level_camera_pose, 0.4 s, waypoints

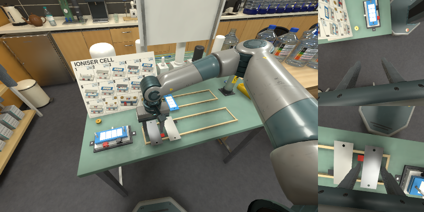R -24 512 333, 0 100 0, -96 0 -27, 65. L -452 219 280, 0 100 0, 28 0 -96, 66. Base. Camera 1335, 0 71 70, 100 0 0
R494628333500600500404500473065 L387555320500600500528500404066 B500500500

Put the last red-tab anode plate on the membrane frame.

R494628333500600500404500473044
